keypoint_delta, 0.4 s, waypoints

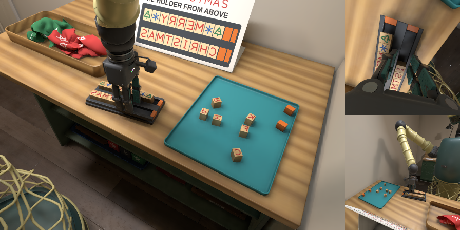R -120 480 505, 0 100 0, -36 0 -93, 35. Base. Camera 523, 1 73 69, 100 -1 0

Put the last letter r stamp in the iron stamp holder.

R521459503504499499496499502 B500500500
